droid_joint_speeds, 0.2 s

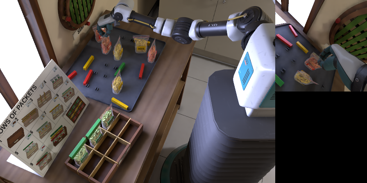R joints 41 32 52 30 -60 -9, 593 -533 952, 2 1 -100, 98 -20 2, 0, tips 17 45 122, 21 58 123, 5 56 121, -10 40 66, -21 39 59. Torso joints 441. Base. Camera 440 611 2044, -1 -58 -82, -100 1 0

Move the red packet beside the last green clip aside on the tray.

[0.01, -0.01, -0.06, 0.00, 0.05, -0.03, 1.00, 0.000, 0.000, 0.000, 0.000, 0.000, 0.000, 0.000, 0.000, 0.000, 0.000, 0.000, 0.000, 0.000, 0.000, 0.000, 0.000, 0.000, 0.000, 0.00]
